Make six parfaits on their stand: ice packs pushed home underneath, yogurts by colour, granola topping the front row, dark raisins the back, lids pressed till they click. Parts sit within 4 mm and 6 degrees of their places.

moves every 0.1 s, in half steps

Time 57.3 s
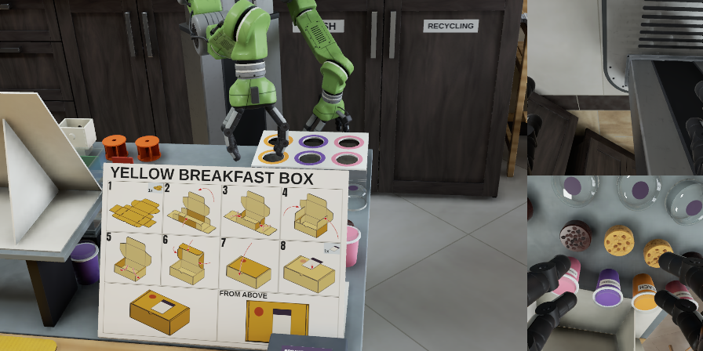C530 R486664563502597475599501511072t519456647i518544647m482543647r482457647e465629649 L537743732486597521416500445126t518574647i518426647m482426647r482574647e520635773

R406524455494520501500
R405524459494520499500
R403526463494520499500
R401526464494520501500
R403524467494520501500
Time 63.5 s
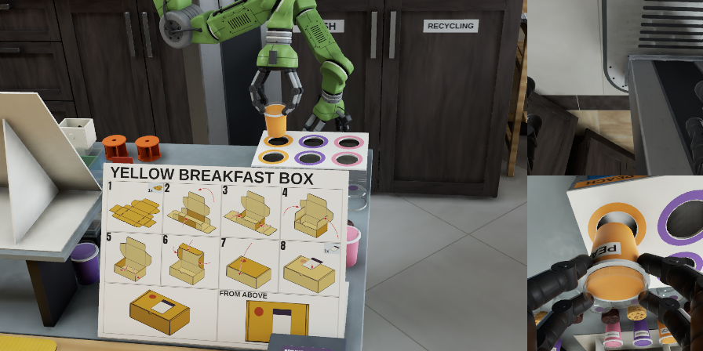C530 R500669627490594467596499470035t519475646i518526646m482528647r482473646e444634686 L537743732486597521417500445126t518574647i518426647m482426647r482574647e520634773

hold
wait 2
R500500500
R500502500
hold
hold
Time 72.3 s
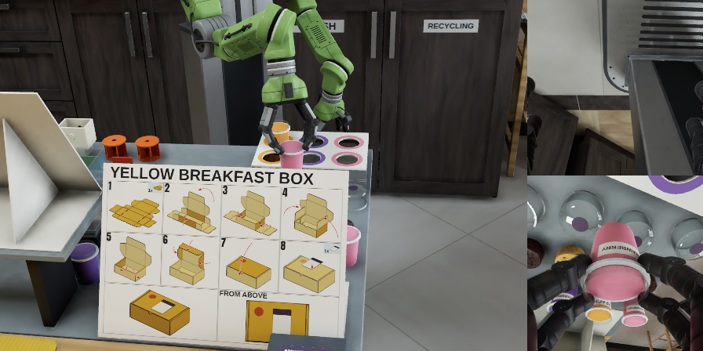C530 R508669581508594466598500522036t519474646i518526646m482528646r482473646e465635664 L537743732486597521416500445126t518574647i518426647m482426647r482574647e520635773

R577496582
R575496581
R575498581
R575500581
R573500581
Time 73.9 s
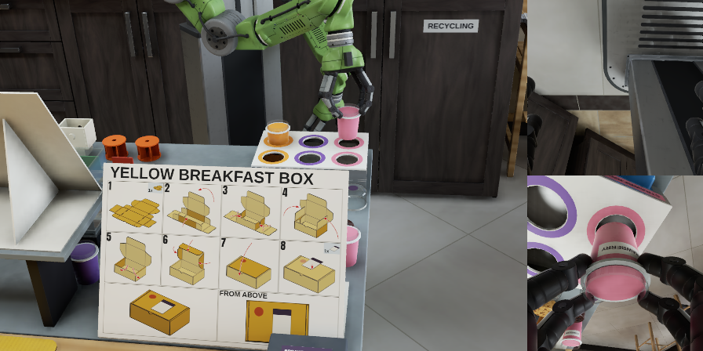C530 R542670619508594467598499522036t519474646i518526646m482528646r482473646e471636671 L537743732486597521416500445126t518574647i518426647m482426647r482574647e520635773

Rt499512496i501483495m501483495r501517495
Ri501483495m501483495r501517495
Ri501483495m501483495r501517495
R500500502498500500500i501483495m501483495r501517495
R502506502494500499500i501483494m501483495r501517494
R502514502490500497500i501483494m501483495r501517494
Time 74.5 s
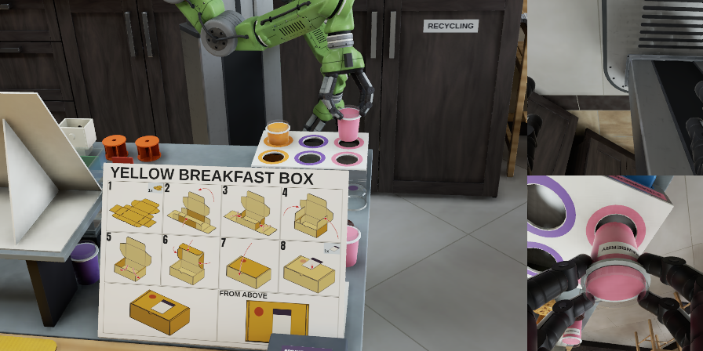C530 R542671619508593464598500522036t519475646i518526646m482528646r482473646e471636672 L537743732486597521416500445126t518574647i518426647m482426647r482574647e520635773

R502532502492500497500i502483495m502483495r502517495
R500546504i502483495m502483495r502517495
R498542502i502483495m502483495r502517495
R498530500i502483495m502483495r502517495
R500514500i502483495m502483495r502517495
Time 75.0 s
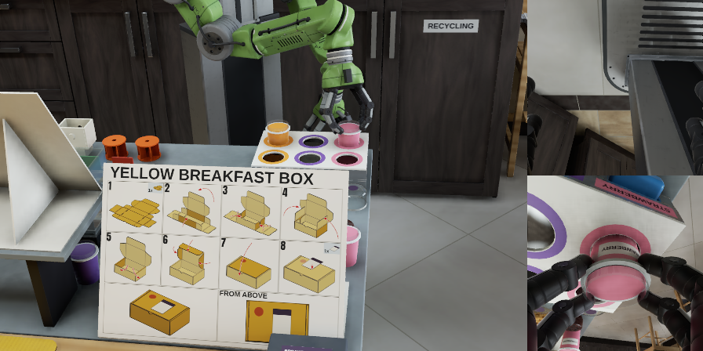C530 R542681619509592462598500522036t519475646i518526646m482528646r482473646e468639673 L537743732486597521416500445126t518574647i518426647m482426647r482574647e520635773

Ri502483495m502483495r502517495
Ri502483495m502483495r502517495
Ri502483495m502483495r502517495
R498500500t499509498i501487497m501487497r501513497
Rt500503499i500496499m500495499r500504499
R498502500t500499500i500501500m500501500r500499500
Rt500499500i500501500m500501500r500499500
Rt500498500i500501500m500502500r500498500
Rt500498500i500502500m500502500r500498500
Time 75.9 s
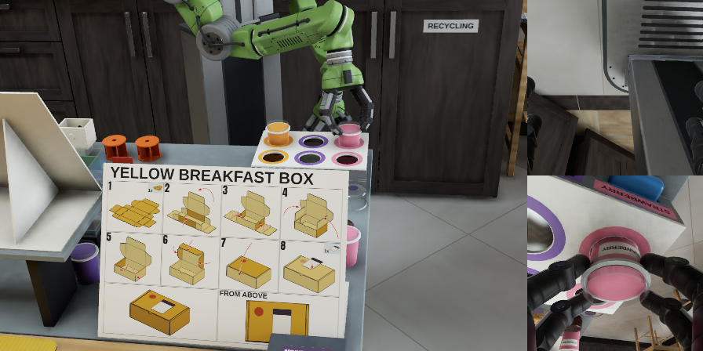C530 R542681619509592462598499522041t519472647i518529646m482530646r482471646e468640673 L537743732486597521416500445126t518574647i518426647m482426647r482574647e520635773

Rt500494500i500506500m500506500r500494500
Rt500488500i500513500m500512500r500487500
Rt500486500i500514500m500518499r500484500
R500498500m500510500r500490500
Ri500504500m500503500r500496500
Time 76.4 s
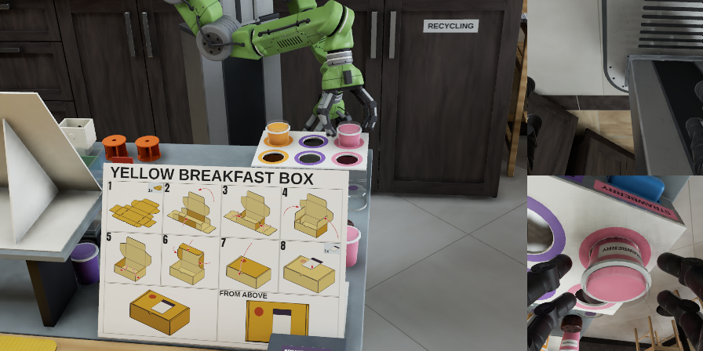C530 R542681619509592462598499522071t519457647i518543646m482546646r482456646e468640673 L537743732486597521416500445126t518574647i518426647m482426647r482574647e520635773

R500494500
R500474500
R498452498
R493454491
R484468478500502500500
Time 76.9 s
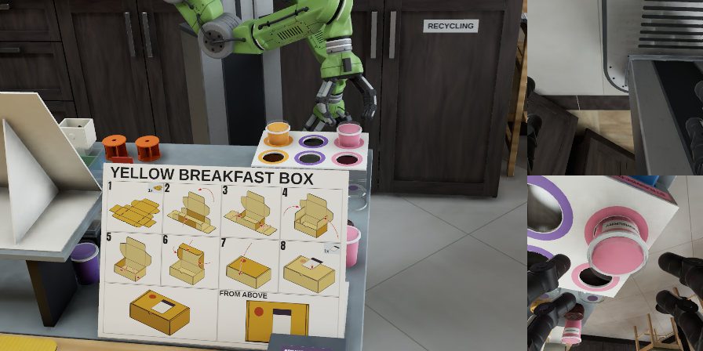C530 R541673618509592462598499522072t519456647i518544646m482545646r482456646e469638673 L537743732486597521416500445126t518574647i518426647m482426647r482574647e520635773

R467482451
R451490423500504500500
R442494410502504500500
R439498406502504502500
R437500404500504502500
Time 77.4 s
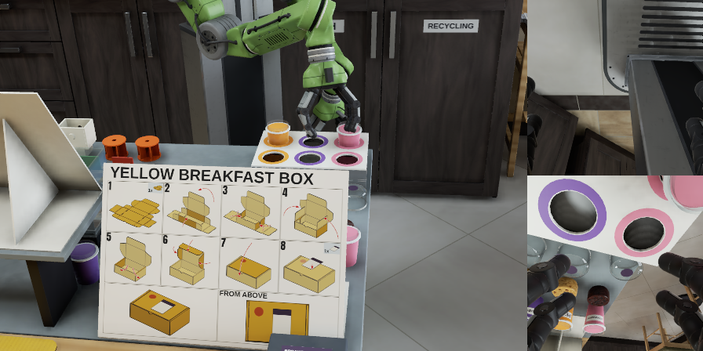C530 R530671598508593463598499519072t519456647i518544646m482545646r482456646e469637668 L537743732486597521417500445126t518574647i518426647m482426647r482574647e520635773

R439502404500504502500
R439502406500506500500
R439504406500506500500
R439506404500504502500
R439506406500504502500
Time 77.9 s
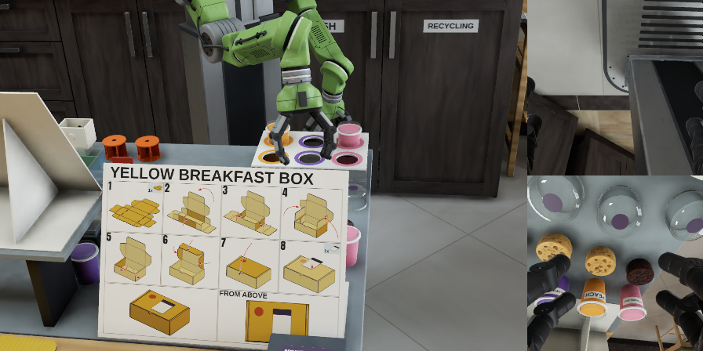C530 R512672569506593464599499515072t519456647i518544646m482545646r482456646e470636657 L537743732486597521417500445126t518574647i518426647m482426647r482574647e520635773

R439508406502504500500
R439510406502504500500
R441512406500504502500
R441514406498504502500
R440518408500504500500
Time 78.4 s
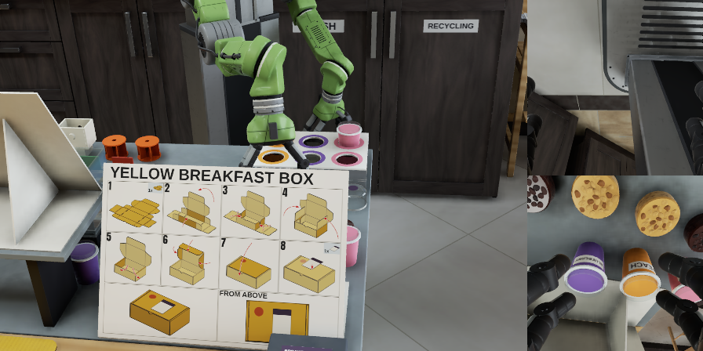C530 R496676542504594466599500511072t519456647i518544646m482545646r482456646e470630638 L537743732486597521416500445126t518574647i518426647m482426647r482574647e520635773

R442522412500504500500
R455522429498504500500
R469520451
R484510474498502500500
hold
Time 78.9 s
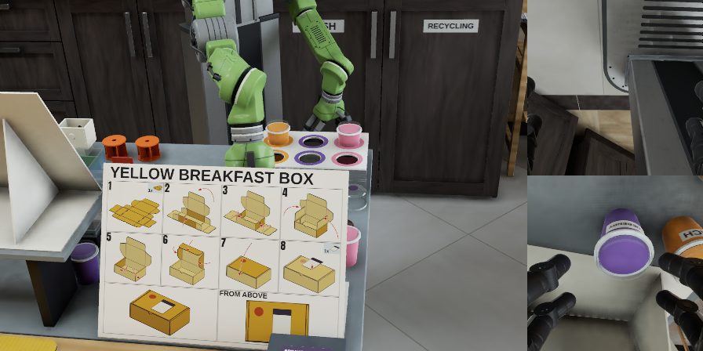C530 R486681527503594466600499508072t519456647i518544646m482545646r482456646e468624624 L537743732486597521417500445126t518574647i518426647m482426647r482574647e520635773

R502498502
hold
R502502502t499503500i500497500m500497500r500503500
R506516505t499509500i500491500m500491500r500509500
R509530507t500512500i500488500m500488500r500512500
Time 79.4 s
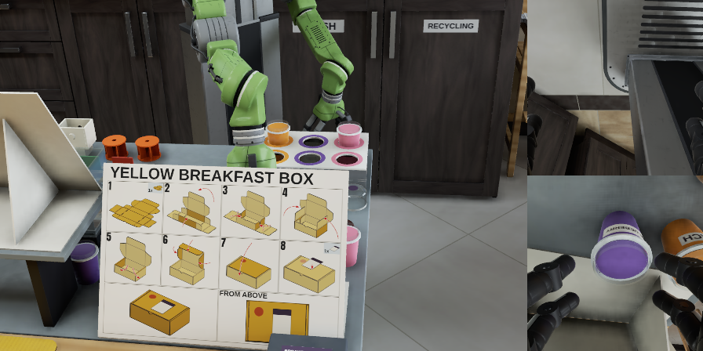C530 R487683528503594466600499508060t518462647i518538646m482539647r482461646e469624625 L537743732486597521416500445126t518574647i518426647m482426647r482574647e520635773

R507534507t500512500i500488500m500488500r500512500
R503532506t500512500i500488500m500488500r500512500
R502518504t500512500i500501500m500488500r500512500
Rt500501500i500499500m500499500r500504500
Rt500502498i500493498m500491497r500507498
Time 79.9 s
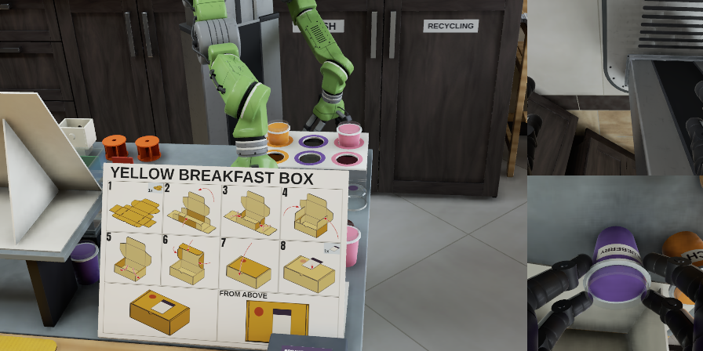C530 R488689529503594466600499508042t518473647i518530646m482531647r482471647e469625625 L537743732486597521416500445126t518574647i518426647m482426647r482574647e520635773

Rt500507497i500485497m500482495r500513496
Rt500512496i500482495m500478493r500518494
R500500502i500486496m500479494r500519494
Rm500480495r500518495
Ri500489497m500481495
R500496504t499508498
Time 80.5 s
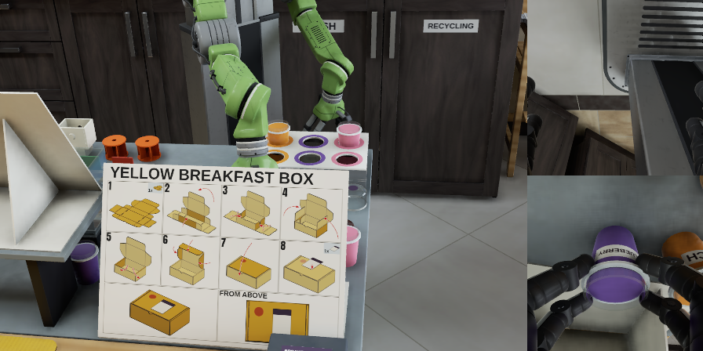C530 R488689528503594465600500508033t519476645i518524645m482529646r482471646e469625625 L537743732486597521416500445126t518574647i518426647m482426647r482574647e520635773

R500474504
R503448506502498500500t499506498i500492498m500484496r500515496
R512428519500494500500t500505499i500494499m500486497r500513497
R520420538500492500500t500506498i500492498m500483496r500516496
R532430561500488500500t500508497i500489497m500480494r500519494
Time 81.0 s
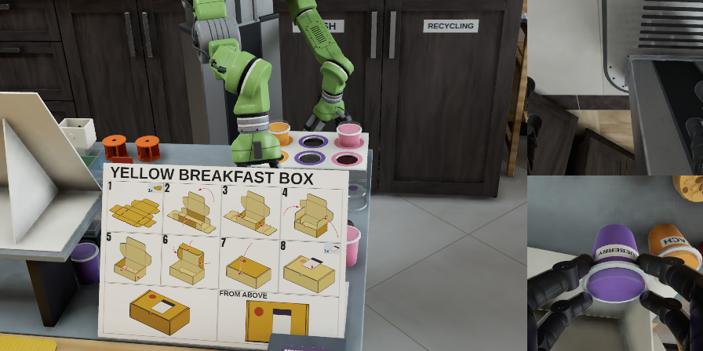C530 R491676533505594466599499512033t519476646i518525646m482529646r482471646e469626629 L537743732486597521417500445126t518574647i518426647m482426647r482574647e520635773

R543446576500482500500i500488497m500479494r500520494e507508553 Le500502500
R548464587502480500500t499508498m500480495
R550474589502480500500t499507498m500481495r500518495
R548486591502480500500
R547492593500478500500
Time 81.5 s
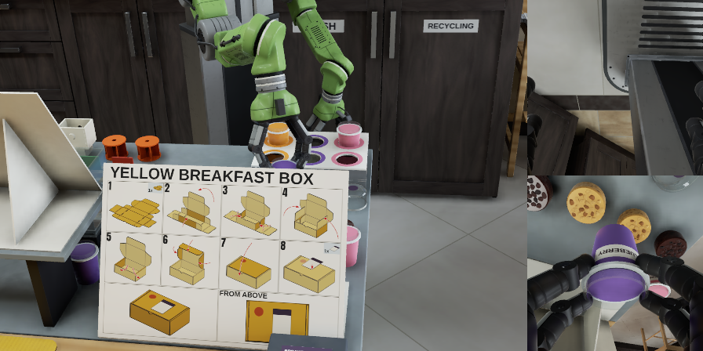C530 R502667556510594467596500529032t519477645i518524645m482529646r482472646e469630645 L537743732486597521416500445126t518574647i518426647m482426647r482574647e520635773

R547496595500478500500
R545498597502478500500
R543500599502478500500
R541504596502478500500
R539506598502478500500
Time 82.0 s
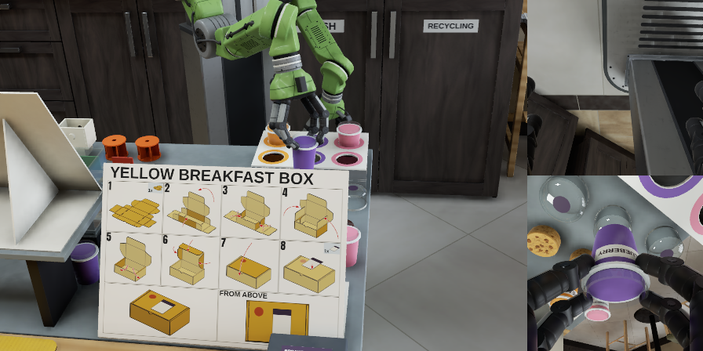C530 R514667582516594470588500548032t519477645i518524645m482529646r482472646e466635663 L537743732486597521416500445126t518574647i518426647m482426647r482574647e520635773

R537506598500480500500
R533506600500480498500
R527506601502478498500
R518506602502478500500
R509504599502480500500
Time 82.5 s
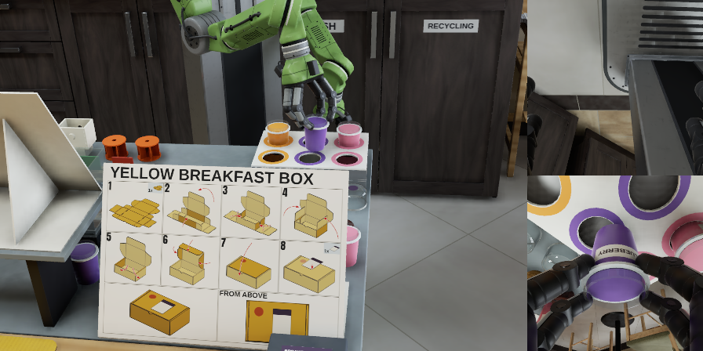C530 R521669606521594473578500562032t519477645i518524645m482529646r482472646e457637678 L537743732486597521416500445126t518574647i518426647m482426647r482574647e520635773

R498504582502484498500
R492502558500488498500
R493500529500492500500
R497500510
hold
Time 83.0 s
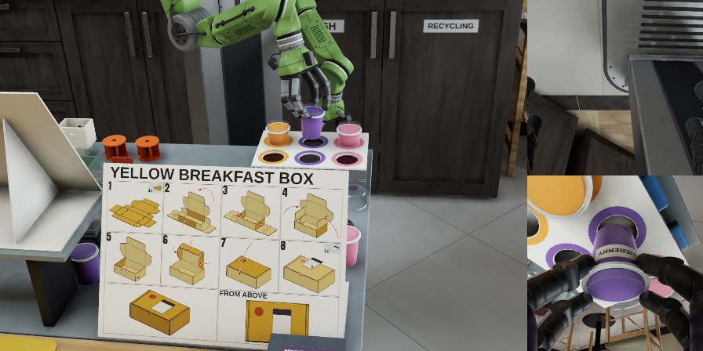C530 R520669623524594475571500571032t519477645i518524645m482529646r482472646e449636684 L537743732486597521416500445126t518574647i518426647m482426647r482574647e520635773

R500500500502500500500
Ri501489497m501481494r501519494
Ri501489497m501481494r501519494
R500500500498500498500i501489497m501481494r501519494
R500506502495500493500i501489497m501481494r501519494
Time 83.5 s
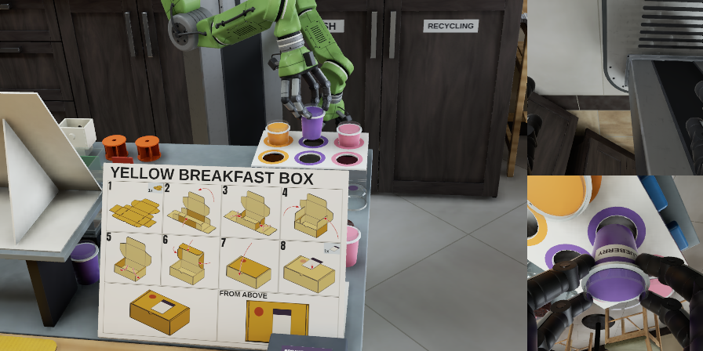C530 R520669623525594476571500571032t519477645i518524645m482529646r482472646e449636684 L537743732486597521416500445126t518574647i518426647m482426647r482574647e520635773

R501516506491500489500i501489497m501481494r501519494
R501534506493500491500i501489497m501481494r501519494
R500548504i501489497m501481494r501519494
R498544500i501489497m501481494r501519494
R500530500i501489497m501481494r501519494
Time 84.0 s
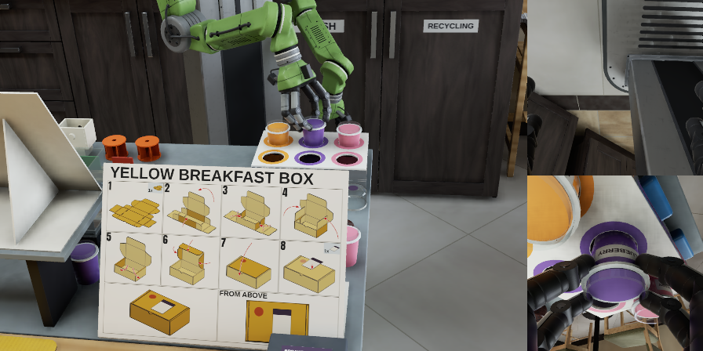C530 R521679623530591472571499571032t519477645i518524645m482529646r482472646e444639689 L537743732486597521416500445126t518574647i518426647m482426647r482574647e520635773

R500514500i501489497m501481494r501519494
Ri501489497m501481494r501519494
Ri501489497m501481494r501519494
Ri501489497m501481494r501519494
R500500500t499505499i501492498m501485496r501514496
R500502500t500502500i500497500m500495499r500505499
R500502500t500499500i500501500m500501500r500499500
Rt500499500i500501500m500501500r500499500
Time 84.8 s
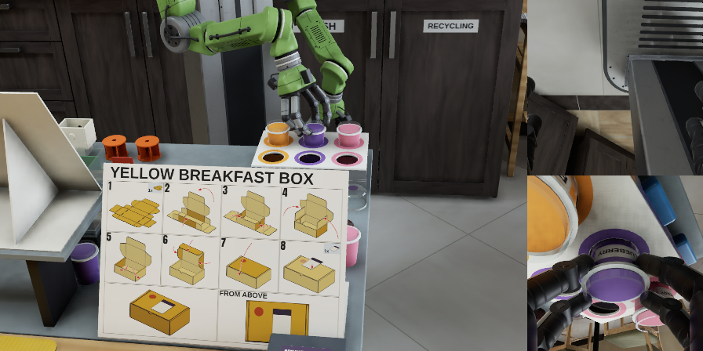C530 R521681623530591472571499571035t519475646i518525646m482531646r482470646e444639689 L537743732486597521416500445126t518574647i518426647m482426647r482574647e520635773

Rt500498500i500502500m500502500r500498500
Rt500498500i500502500m500502500r500498500
Rt500493500i500507500m500505500r500495500
Rt500487500i500513500m500512500r500488500
Rt499485500i500515500m500514500r500485500
Rt499489501i500511501m500508500r500491500
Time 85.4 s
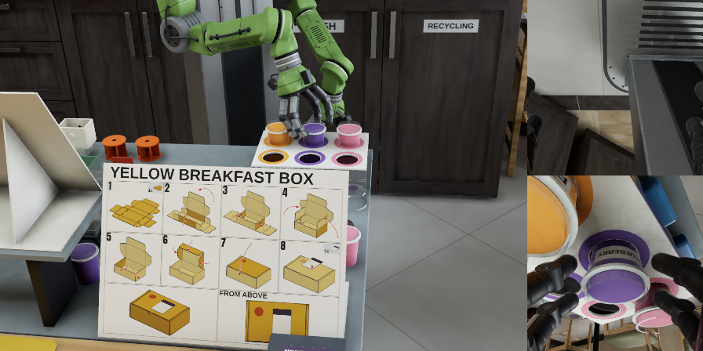C530 R521681623530591472571499571064t519460646i518540646m482544647r482456646e444639689 L537743732486597521416500445126t518574647i518426647m482426647r482574647e520635773

Rm500502500r500497500
R500496500r500501500
R500476500i500501500
R500456498
R499454492500502500500
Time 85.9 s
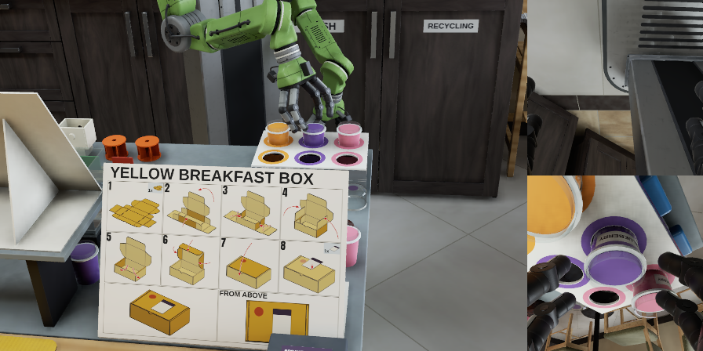C530 R521675623530591472571499571072t518456647i518544647m482544647r482456646e444638688 L537743732486597521416500445126t518574647i518426647m482426647r482574647e520635773

R498466482500504500500
R494478455502512500500
R489488425502518502500
R487494404502522502500
R486498398502526502500
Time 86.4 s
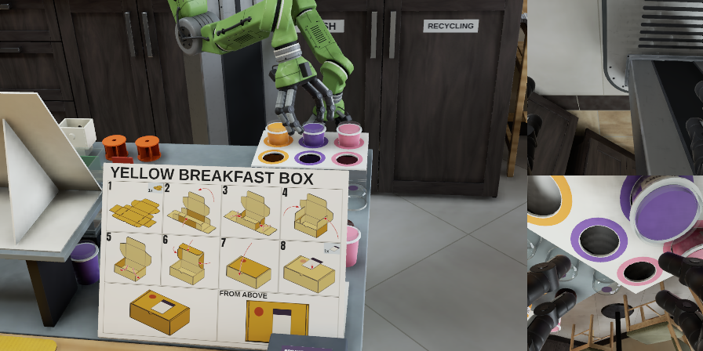C530 R518670605525592469580498559072t518456647i518544647m482544647r482456646e454638681 L537743732486597521416500445126t518574647i518426647m482426647r482574647e520635773

R484500396502528502500
R484500396500526502500
R484502396500526500500
R484504396500528500500
R484506396502528502500
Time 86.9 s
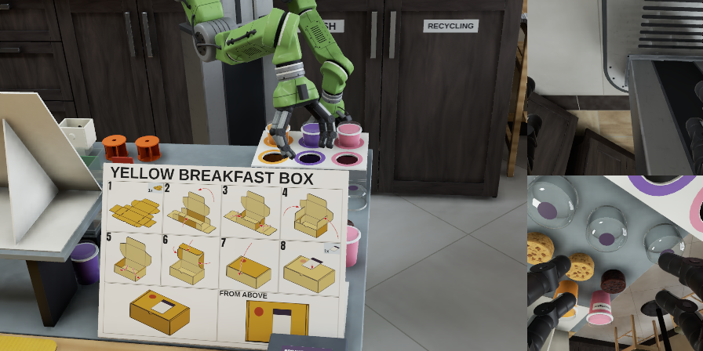C530 R514671577516593466593498537072t518456647i518544647m482544647r482456646e466637663 L537743732486597521416500445126t518574647i518426647m482426647r482574647e520635773

R484506396502526502500
R484508396500526502500
R484512398500526502500
R486514398500526502500
R486516398500526500500
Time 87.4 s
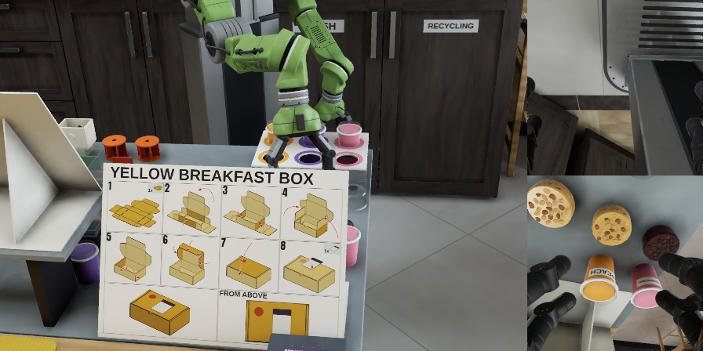C530 R511675548506594466599499514072t518456647i518544647m482544647r482456646e475630641 L537743732486597521416500445126t518574647i518426647m482426647r482574647e520635773

R485518400500526500500
R485522406500524502500
R489522425498520502500
R493520447498514500500
R498512474
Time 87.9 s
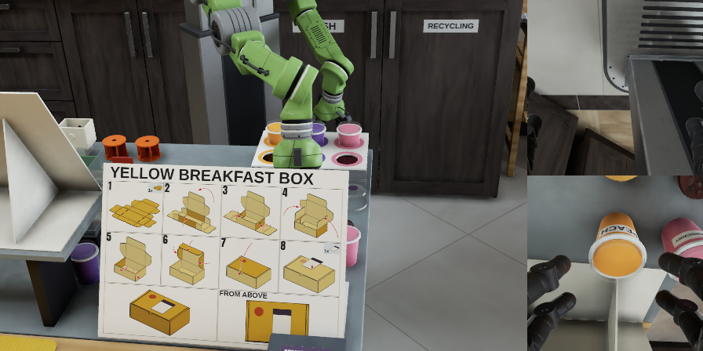C530 R508681527499594467600500496072t518456647i518544647m482544647r482456646e480618621 L537743732486597521416500445126t518574647i518426647m482426647r482574647e520635773

R501502494
R502498504498500500500
hold
R502502502t500503500i500497500m500497500r500503500
R502516504t500508500i500492500m500492500r500509500
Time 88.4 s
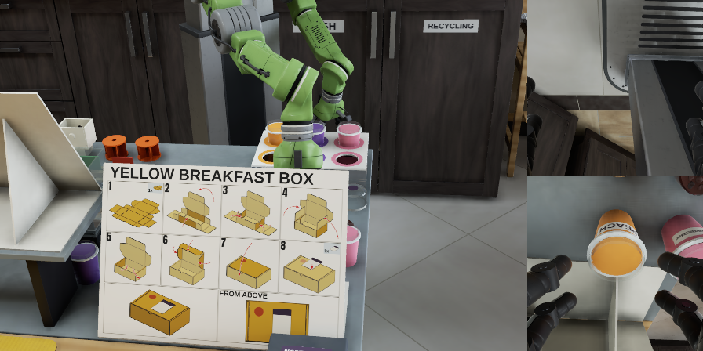C530 R508681527499594466600500496071t518457647i518543647m482544647r482457646e480617620 L537743732486597521416500445126t518574647i518426647m482426647r482574647e520635773

R503530506t500512500i500488500m500488500r500512500
R503536506t500512500i500488500m500488500r500512500
R502532504t500512500i500488500m500488500r500512500
R500518502t500509500i500488500m500488500r500512500
Rt500501500i500499500m500499500r500501500
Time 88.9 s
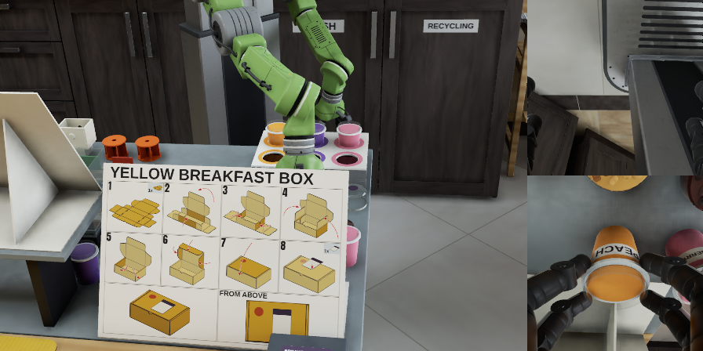C530 R508689527499594466600500496039t518473647i518527647m482530647r482471647e481618620 L537743732486597521416500445126t518574647i518426647m482426647r482574647e520635773

R500502504t500504498i500494498m500491498r500507498
Rt500509496i500487495m500484495r500515495
Rt500513496i500483494m500480494r500519494
Rr500519495
Rt500510497i500486496r500518495
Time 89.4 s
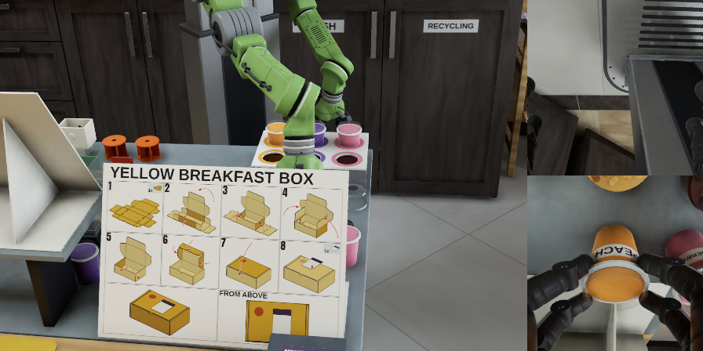C530 R508689527499594465600500496034t519476646i518525646m482529646r482472646e481618620 L537743732486597521416500445126t518574647i518426647m482426647r482574647e520635773

hold
R500496504
R499474510
R496452522
R491438549
R488438581
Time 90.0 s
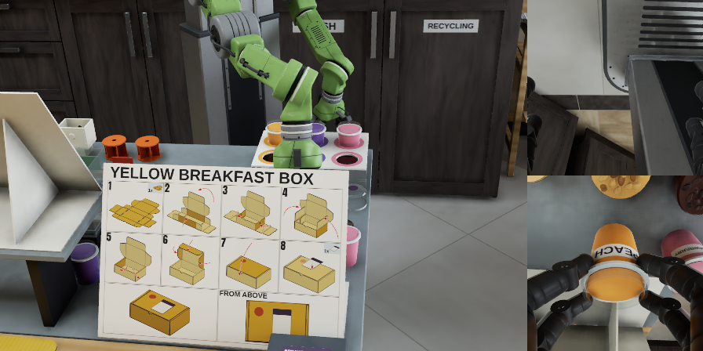C530 R507681533499594466600500496033t519476646i518525645m482529646r482472646e478623626 L537743732486597521416500445126t518574647i518426647m482426647r482574647e520635773

R487448599
R486460605
R486470607
R486476609e474520586 Le500502500
R486482609
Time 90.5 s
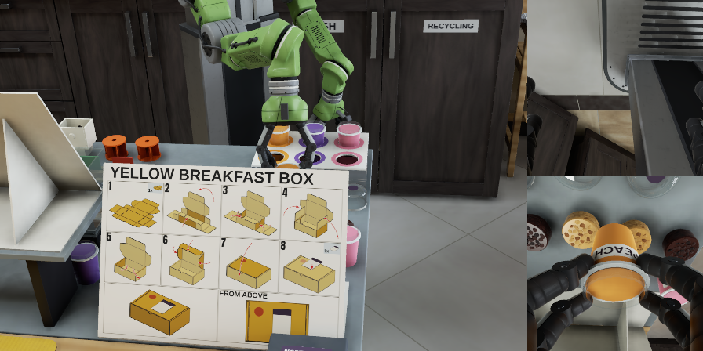C530 R503671561499594465600499496033t519476646i518525645m482529646r482472646e471633650 L537743732486597521416500445126t518574647i518426647m482426647r482574647e520635773

R485484611
R485488611
R485492611
R483494611
R484498607
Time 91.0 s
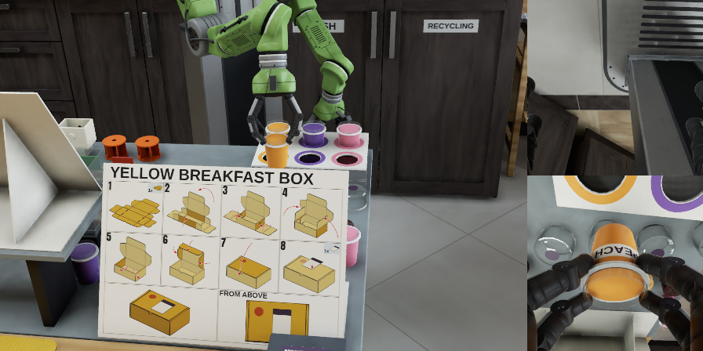C530 R498669591499594465600499496033t519476645i518525645m482529646r482472646e460637674 L537743732486597521416500445126t518574647i518426647m482426647r482574647e520635773

R487502589
R492504566
R495502536t499508498i501487497m501481494r501518495
hold
hold
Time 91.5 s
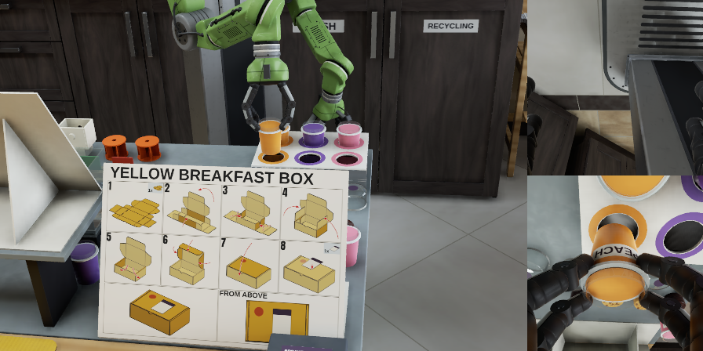C530 R496669606499594465600500496033t519476646i518525646m482529646r482471646e452637684 L537743732486597521416500445126t518574647i518426647m482426647r482574647e520635773

hold
hold
hold
Ri501487497m501481495r501518495
R502500502i501487497m501481495r501518495
Ri501487497m501481494r501518495
